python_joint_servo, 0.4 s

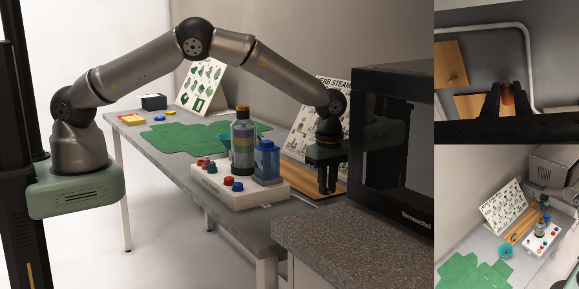R joints 44 59 21 68 -20 57 -109, 597 -341 43, 1 3 -100, -100 3 -1, 19. Torso joints 540. Base. Camera -117 -1217 491, 40 87 -28, 90 -43 -4
arm.servo_j([0.761, 1.030, 0.375, 1.193, -0.351, 0.988, -1.903])
arm.gripper.move(0.019)
torso.move(0.540)
base.move(0.000, 0.000, 0.000)

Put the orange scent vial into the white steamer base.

arm.servo_j([0.890, 0.809, 0.387, 1.607, -0.342, 0.814, -1.914])
arm.gripper.move(0.009)
